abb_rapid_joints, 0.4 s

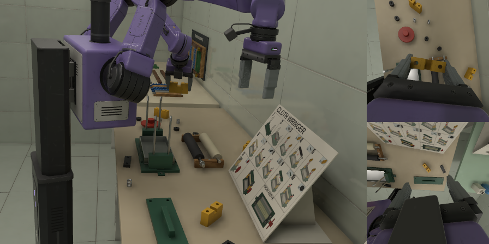R joints 160 -17 -64 105 56 -99 -36, 326 -488 388, 0 0 -100, 0 -100 0, 94. L joints 149 11 55 118 -33 -94 -12, 398 93 247, 27 43 -86, 86 -52 1, 76. Torso joints 756. Base. Camera -276 -1257 605, 44 84 -32, 90 -44 8
T_ROB_R: MoveAbsJ [160.2,-17.1,-64.1,104.9,55.7,-98.9,-35.9], vmax, fine, tool0;
T_ROB_R: g_MoveTo 94.0;
T_ROB_L: MoveAbsJ [148.6,11.1,55.2,118.5,-33.1,-94.2,-11.7], vmax, fine, tool0;
T_ROB_L: g_MoveTo 75.6;
Set_torso [756.1];
Set_base [0.0,0.0,0.0];

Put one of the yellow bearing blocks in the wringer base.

T_ROB_R: MoveAbsJ [160.1,-17.2,-64.0,105.0,55.8,-98.7,-35.9], vmax, fine, tool0;
T_ROB_L: MoveAbsJ [156.2,8.0,60.2,125.8,-16.5,-96.2,5.6], vmax, fine, tool0;
T_ROB_L: g_MoveTo 65.4;
Set_torso [757.0];
